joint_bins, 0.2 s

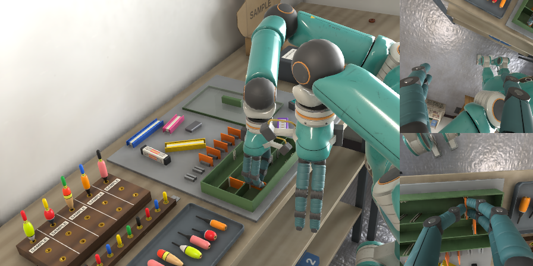R joints 140 40 -87 107 106 -77 25, 417 58 830, 3 6 -100, 33 94 7, 0, tips 0 -8 145, 12 7 146, -12 7 147. L joints 84 138 -9 119 -34 108 -53, 267 337 1058, 0 0 -100, 0 -100 0, 126, tips 0 75 145, 12 -74 147, -12 -74 147. Torso joints 292. Base. Camera 220 986 1626, 28 -78 -56, -96 -28 -9

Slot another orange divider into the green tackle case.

127 127 127 129 126 130 129 0 128 128 128 128 128 128 128 128 128 128 128 128 128 128 128 128 255 128 128 128 128 128 128 128 128 128 128 128 128 128
